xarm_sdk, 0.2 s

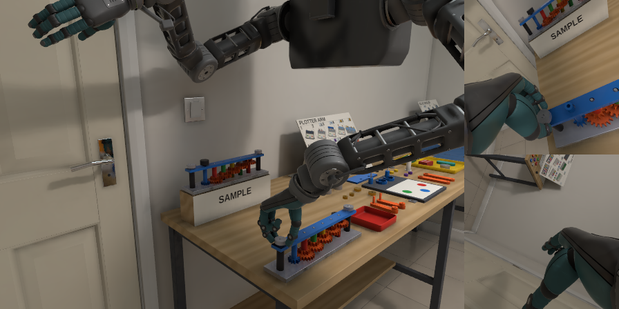R 744 -135 534, 53 -72 -44, 75 64 -15, 96, tips 15 -12 123, 21 106 124, 4 106 125, -13 107 122. L 412 132 93, 0 0 -100, -17 99 0, 25, tips 15 -27 124, 24 -68 125, 6 -67 125, -10 -40 66. Base. Camera 923 579 451, -62 -75 -23, -77 64 -2
right.set_servo_cartesian([744.1, -135.0, 534.0, -161.4, 62.0, 147.1])
right.set_gripper_position(850)
right.move_thumb(15.0, -12.0, 123.1)
right.move_index(21.1, 105.6, 124.2)
right.move_middle(3.9, 106.3, 125.3)
right.move_ring(-12.5, 106.7, 121.6)
left.set_servo_cartesian([412.2, 132.5, 92.8, -179.9, 0.0, -170.1])
left.set_gripper_position(220)
left.move_thumb(14.9, -27.5, 124.4)
left.move_index(23.5, -67.7, 125.2)
left.move_middle(5.8, -66.9, 125.0)
left.move_ring(-10.3, -40.2, 66.1)
base.move(0.0, 0.0, 0.0)

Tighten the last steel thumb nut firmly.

right.set_servo_cartesian([744.5, -135.0, 534.1, -161.3, 62.1, 147.1])
left.set_servo_cartesian([412.9, 131.7, 91.8, -179.7, 0.3, -169.8])
left.set_gripper_position(191)
left.move_thumb(14.9, -31.5, 124.4)
left.move_index(23.5, -63.7, 125.2)
left.move_middle(5.8, -62.9, 125.0)
left.move_ring(-10.3, -40.2, 66.2)
